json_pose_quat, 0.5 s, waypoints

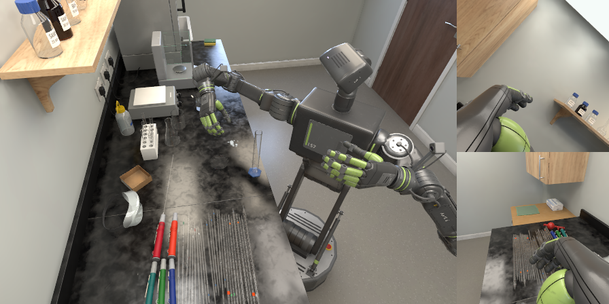R 289 -338 318, -10 63 -77, 96 26 9, 60, tips 15 10 124, 21 85 125, 4 84 125, -12 85 122, -27 86 109. L 379 87 505, -15 -99 3, -93 13 -34, 96, tips 15 12 123, 21 -106 124, 4 -106 125, -13 -107 122, -28 -104 102. Camera 938 150 989, -57 -42 -71, -59 81 0
{"right": {"position": [0.289, -0.338, 0.318], "rotation": [0.241, -0.561, -0.756, -0.236], "gripper": 0.060, "thumb": [0.015, 0.010, 0.124], "index": [0.021, 0.085, 0.125], "middle": [0.004, 0.084, 0.125], "ring": [-0.012, 0.085, 0.122], "little": [-0.027, 0.086, 0.109]}, "left": {"position": [0.379, 0.087, 0.505], "rotation": [0.454, 0.355, -0.599, 0.556], "gripper": 0.096, "thumb": [0.015, 0.012, 0.123], "index": [0.021, -0.106, 0.124], "middle": [0.004, -0.106, 0.125], "ring": [-0.013, -0.107, 0.122], "little": [-0.028, -0.104, 0.102]}}

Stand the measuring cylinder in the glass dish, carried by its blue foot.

{"right": {"position": [0.263, -0.297, 0.152], "rotation": [0.282, -0.321, -0.896, -0.118], "thumb": [0.015, 0.009, 0.124], "index": [0.021, 0.084, 0.125], "ring": [-0.012, 0.086, 0.122]}, "left": {"rotation": [0.454, 0.354, -0.599, 0.556]}}
